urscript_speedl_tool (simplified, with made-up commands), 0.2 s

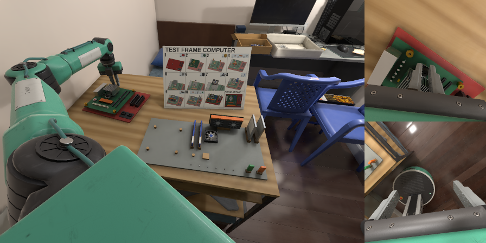R 431 290 65, 0 100 0, 77 0 -64, 110. L -375 515 766, 0 100 0, 99 0 12, 14. Base. Head 40 47. Camera 574, 0 73 68, 100 0 0

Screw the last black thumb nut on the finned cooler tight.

right: speedl(in_tool([0.000, 0.000, 0.000, 0.00, 0.00, 0.00]), a=5)
right: rq_move(0)
left: speedl(in_tool([-0.004, 0.016, 0.000, -0.01, 0.01, 1.96]), a=5)
left: rq_move(232)
set_base([0.000, 0.000, 0.00])
set_head([0.00, 0.00])
